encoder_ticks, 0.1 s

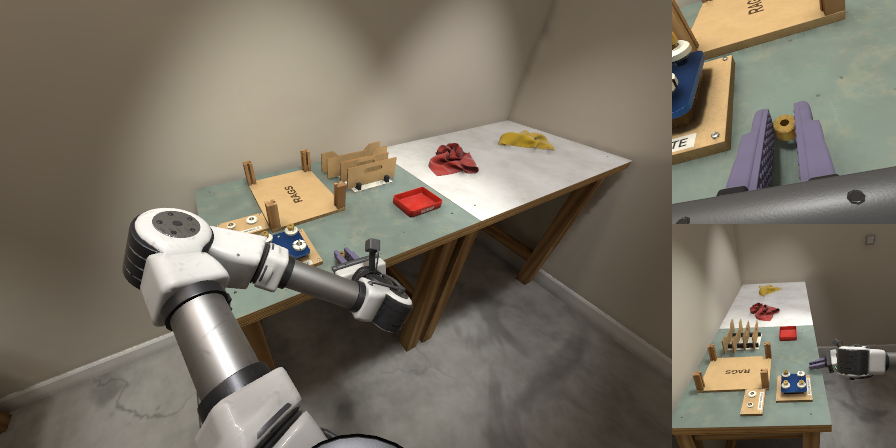R joints -57 105 116 138 164 102 -124, 725 93 26, 80 53 -28, 55 -84 0, 17. Torso joints 558. Base. Camera 254 17 511, 76 15 -63, 19 -98 0
1397,3238,3368,3621,3912,3206,636,17,558,0,0,2048

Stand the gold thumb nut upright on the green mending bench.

1399,3239,3377,3619,3915,3205,630,0,557,0,0,2048
